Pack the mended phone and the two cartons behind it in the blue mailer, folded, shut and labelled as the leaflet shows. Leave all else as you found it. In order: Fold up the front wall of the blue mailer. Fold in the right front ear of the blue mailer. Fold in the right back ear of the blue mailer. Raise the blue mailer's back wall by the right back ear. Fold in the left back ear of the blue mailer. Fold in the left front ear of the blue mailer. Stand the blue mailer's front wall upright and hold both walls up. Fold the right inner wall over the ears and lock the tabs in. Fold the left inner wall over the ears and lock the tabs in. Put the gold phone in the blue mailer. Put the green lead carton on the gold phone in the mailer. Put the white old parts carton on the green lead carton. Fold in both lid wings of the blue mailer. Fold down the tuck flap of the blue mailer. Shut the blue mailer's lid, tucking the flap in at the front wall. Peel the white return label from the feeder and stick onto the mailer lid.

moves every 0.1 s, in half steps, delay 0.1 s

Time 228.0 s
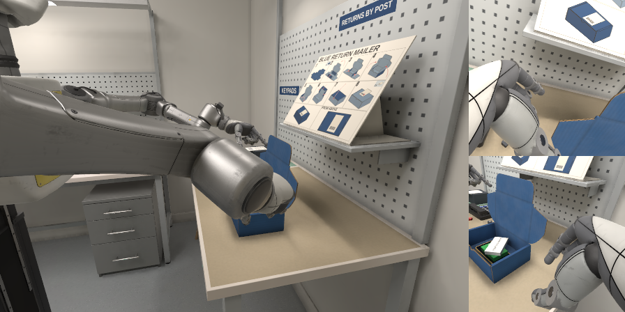C516 R512561365486583554583481552026t514521634i516580635m507547580r489543572e438492269 L521554484538562431413500452069t509507633i516391635m507453580r489457571e401516549

R513490534512522510500
R513494534512522510500e511574496
R521494533514528511500e512590498
R528490537516532511500
R535490542517534513500
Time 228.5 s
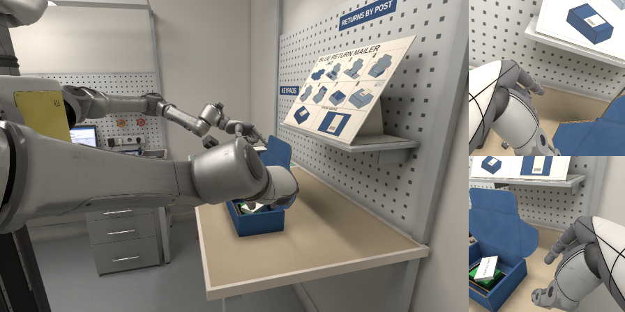C516 R517559374491576564594485531026t514521634i516580635m507547580r489543572e441507269 L521554484539561431413500451069t509507633i516391635m507453580r489457571e401517549

R541488545517534513500
R550488547517534513500
R559490550515534513500
R563490549514532511500
R560490547513530512500e549548560
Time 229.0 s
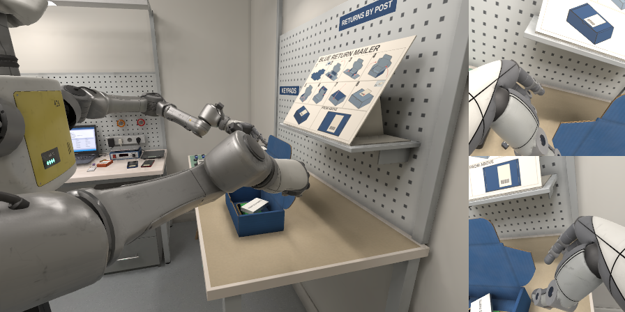C516 R531556387503566575600495501026t514521634i516580635m507547580r489543572e451526279 L521554484539562431413500451069t509507633i516391635m507453580r489457571e401517549

R543492532510522508500
R520494517
hold
hold
hold
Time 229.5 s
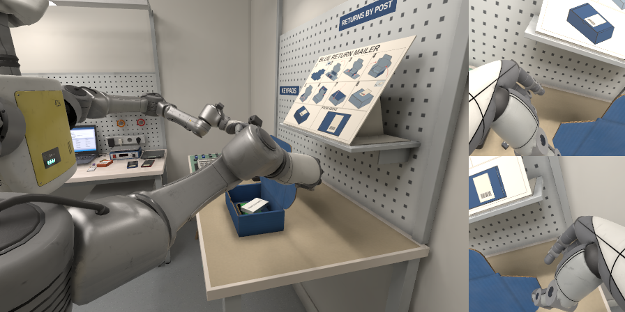C516 R539554392509562578599500488026t514521634i516580635m507547580r489543572e455530284 L520554484539561431413500451069t509507633i516391635m507453580r489457571e401517549

hold
hold
L498500498
L497500496
hold
R498498498
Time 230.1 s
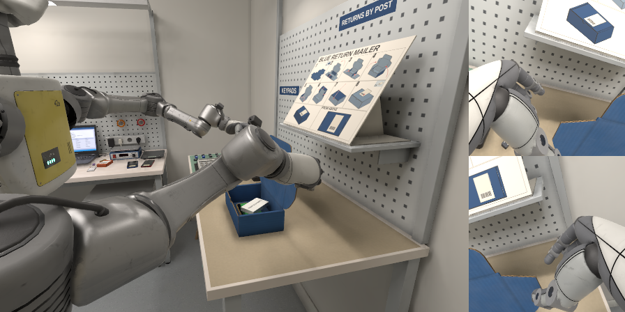C516 R539555392509562578599500488026t514521634i516580635m507547580r489543572e455530284 L521555484539561431413500451069t509507633i516391635m507453580r489457571e401517549

hold
R499502504t501504500i500499500 L501502496t500497500i500501500
R501518526t501507500i500496500 L511518475t501494500i500504500
R505536548 L522536457500502500500i500505500
R507544556500502500500t501505500i500496500 L527544450t501495500i500505500
R506538550t501505500i500496500 L522540457t501494500i500505500
